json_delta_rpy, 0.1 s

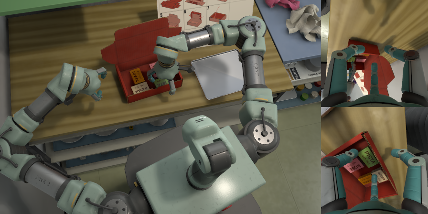R 440 -152 70, 0 -5 -100, -41 91 -5, 88, tips 0 -51 147, 44 26 147, -48 27 147. L 515 105 144, 31 -32 -90, 66 75 -4, 53, tips 0 35 147, 30 -17 146, -30 -17 146. Base. Camera -37 176 1116, 34 -22 -91, -47 -88 4

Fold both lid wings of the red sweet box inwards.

{"right": {"position": {"x": 2.3, "y": -19.8, "z": 10.6}, "rotation": {"roll": 1.2, "pitch": -1.2, "yaw": -1.2}, "grip": 0.47, "thumb": {"thumb_x": 0.0, "thumb_y": 1.4, "thumb_z": 0.1}, "middle": {"middle_x": 1.8, "middle_y": -0.9, "middle_z": 0.0}}, "left": {"position": {"x": 12.2, "y": 0.4, "z": 1.7}, "rotation": {"roll": -2.0, "pitch": 0.4, "yaw": 1.7}}}
